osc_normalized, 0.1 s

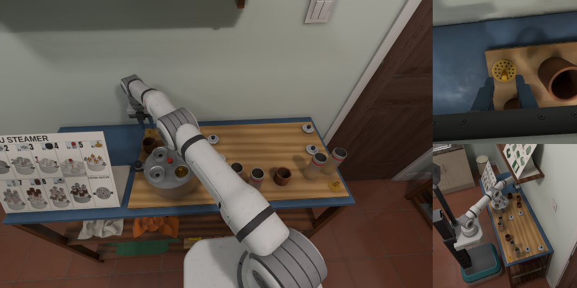R 714 399 70, 1 -1 -100, -5 -100 1, 32. Base. Camera 0 142 753, 64 -6 -77, -10 -100 0

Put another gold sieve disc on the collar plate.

[0.000, -0.002, -0.040, 0.000, 0.000, 0.000, 0.40, 0.000, 0.000, 0.000]
